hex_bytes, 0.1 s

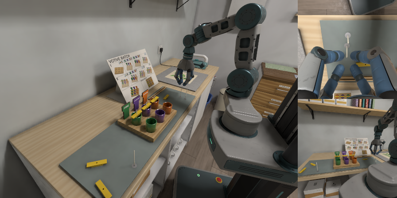R 247 392 882, 0 100 0, -98 -1 -22, 25, tips 0 -22 157, 22 0 157, 0 21 157, -22 0 157. Camera 520, 2 52 86, 100 -5 0

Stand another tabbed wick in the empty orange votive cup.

7FD7FE85B800800800E0F8008427FA7C98007FE8007C97FE83F8007FE
